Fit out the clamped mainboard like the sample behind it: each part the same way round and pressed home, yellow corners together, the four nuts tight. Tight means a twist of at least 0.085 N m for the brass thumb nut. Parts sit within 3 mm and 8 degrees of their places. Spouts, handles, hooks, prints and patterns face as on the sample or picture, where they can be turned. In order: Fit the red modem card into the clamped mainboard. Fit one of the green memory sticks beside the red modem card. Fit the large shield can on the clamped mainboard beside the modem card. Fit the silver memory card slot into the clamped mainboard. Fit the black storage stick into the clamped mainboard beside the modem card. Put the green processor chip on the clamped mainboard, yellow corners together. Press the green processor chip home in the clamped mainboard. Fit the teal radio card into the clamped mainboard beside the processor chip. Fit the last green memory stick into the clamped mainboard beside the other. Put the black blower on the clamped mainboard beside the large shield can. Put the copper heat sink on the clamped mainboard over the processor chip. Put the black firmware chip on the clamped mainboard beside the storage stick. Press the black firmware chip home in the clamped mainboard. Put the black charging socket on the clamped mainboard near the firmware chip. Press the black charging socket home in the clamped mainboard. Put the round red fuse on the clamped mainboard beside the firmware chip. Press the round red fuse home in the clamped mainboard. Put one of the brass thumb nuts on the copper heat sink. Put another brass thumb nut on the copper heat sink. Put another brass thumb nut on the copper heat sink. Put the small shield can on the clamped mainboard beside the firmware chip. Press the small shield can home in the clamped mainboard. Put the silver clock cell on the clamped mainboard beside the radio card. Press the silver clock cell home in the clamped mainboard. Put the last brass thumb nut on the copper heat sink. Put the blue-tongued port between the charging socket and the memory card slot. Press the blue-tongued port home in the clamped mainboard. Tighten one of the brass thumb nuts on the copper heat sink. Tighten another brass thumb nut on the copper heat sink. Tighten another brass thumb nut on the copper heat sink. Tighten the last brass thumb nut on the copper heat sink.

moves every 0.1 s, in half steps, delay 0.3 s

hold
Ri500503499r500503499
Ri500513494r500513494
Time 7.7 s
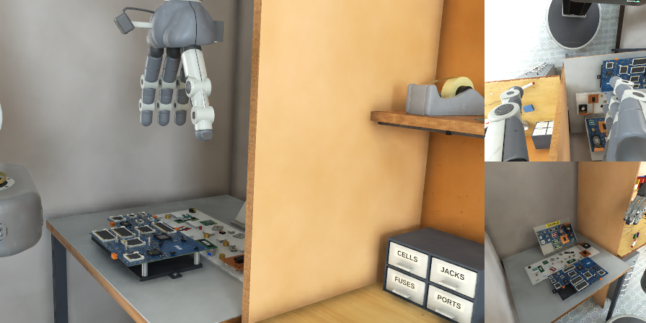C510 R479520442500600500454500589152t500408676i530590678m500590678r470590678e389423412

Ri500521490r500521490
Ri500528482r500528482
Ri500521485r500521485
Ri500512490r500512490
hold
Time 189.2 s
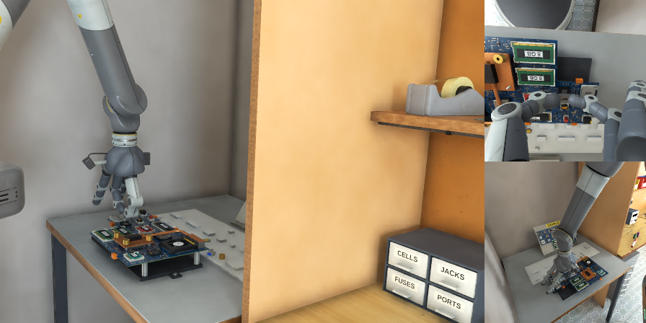C510 R430592546498600502442498581013t500480658i530618663m500516660r470618662e406439498

R500508500
R500504500
hold
hold
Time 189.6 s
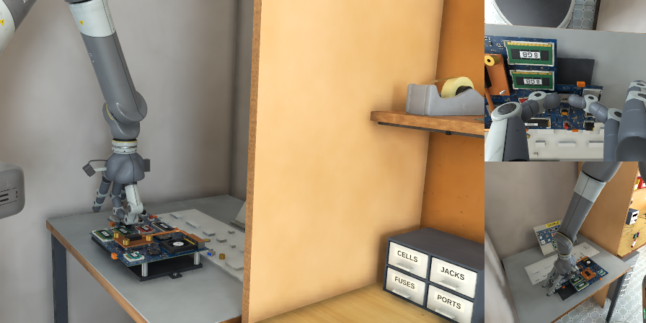C510 R430596546498600502442498581013t500480658i530618663m500516660r470618662e407441501

Rt500501500i500501499m500499500
R500502500t500500499i500501500m500499500
Rt500498500m500502500
Rt500497500i500501499m500503500
hold
Rt500499500m500503500r500501499
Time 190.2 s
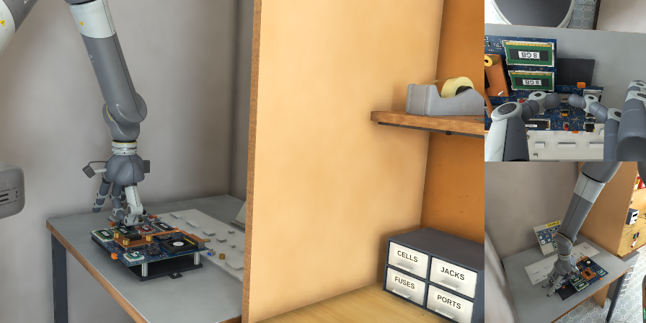C510 R430596546498600502442498581013t500480658i530617664m500516660r470618662e407442501

hold
Ri500501500
hold
R500498500i500501499
R500494500
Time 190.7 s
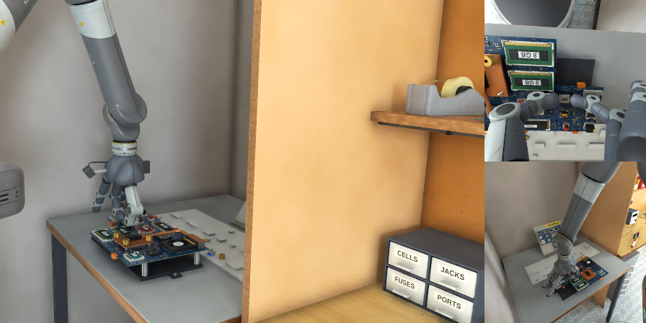C510 R430596546498600502442498581018t500478658i530618663m500519660r470619662e407442501

R500492500i500503497r500502498
R500490500i500506495r500504497
R502490501i500505496r500504496
R502492501498500499500i500505496r500503497
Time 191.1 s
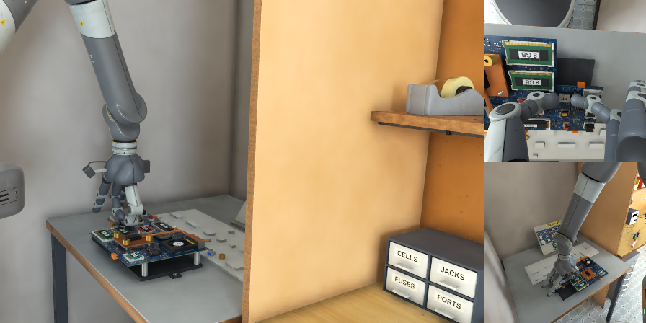C510 R430596546498600502442498581019t500478658i530617664m500520660r470619662e407442501

Ri500505496r500501499
hold
Rr500503497
Ri500503497r500504496
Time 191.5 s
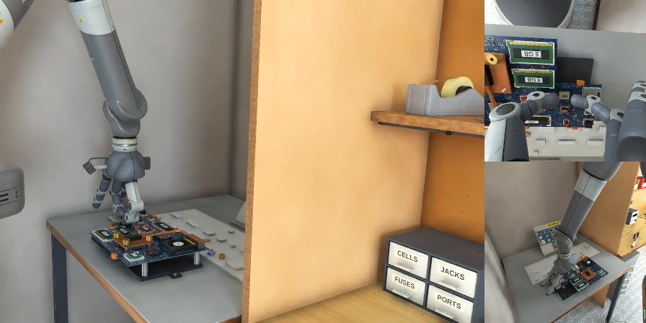C510 R431594546499600501442498581019t500478658i530621660m500520660r470621660e406441500

R500498500t500505500m500495499r500503497
R502496501
R503498502498500499500m500495500
Rt500504500m500495500
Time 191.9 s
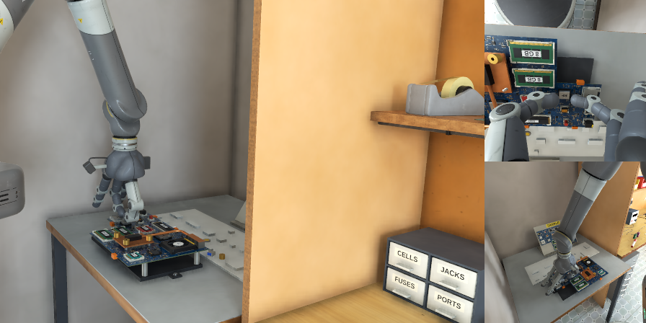C510 R431594546499600501442498581019t500478658i530622659m500520660r470620661e406441500

R499504502t500503500i500503497m500496500
R500504500t500503500m500495500
R500506500t500504500m500495500
R500508500t500504500i500503497m500495500
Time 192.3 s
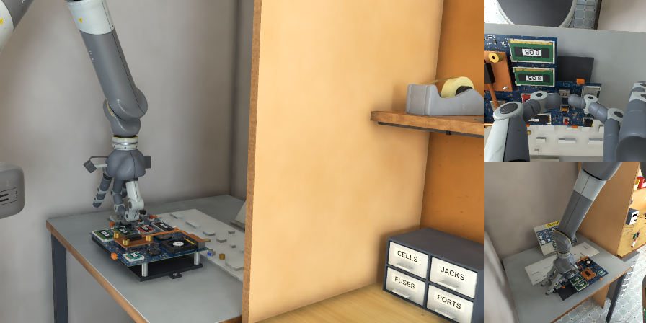C510 R431593547499600500441499581009t500482658i530622660m500514660r470621661e405441500

R500508500t500504500
R500510500t500504500
R500512500t500500499
R500518500i500502498m500498499r500502498
